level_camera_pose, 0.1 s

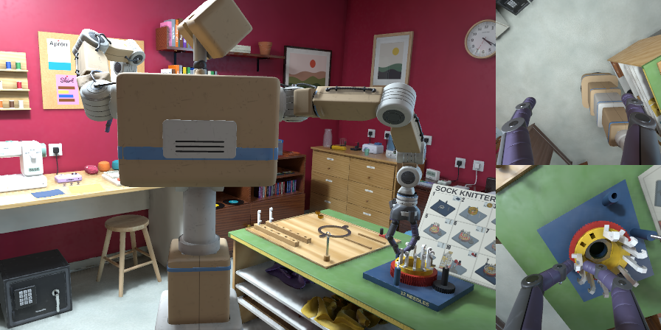R 490 485 1199, -1 100 0, 99 1 14, 11, tips 0 -14 146, 0 14 146. L -469 175 1597, 0 100 0, 99 0 12, 126, tips 0 75 146, 0 -74 147. Base. Camera 1380, 0 19 98, 100 -2 0
R623621550499600500599501514011t500500500i500500500 L383544649500600500599500512126t500500500i500500500 B500500500

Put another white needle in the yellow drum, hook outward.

R623621550499600500599501514027t500489500i500511500
